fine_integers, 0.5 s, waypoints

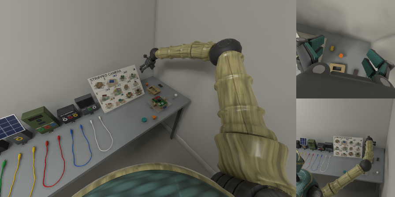R 1055 -229 201, 55 21 -81, 37 -93 1, 112. Base. Head -14 42. Camera 132 -21 652, 72 -18 -67, -24 -97 0
105481,-22862,20054,-28372,-5439,-9201,11199,0,0,0,-2436,7324

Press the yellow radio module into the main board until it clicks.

105478,-21799,16664,-29275,-5986,-5704,3513,13,0,0,-2435,7324
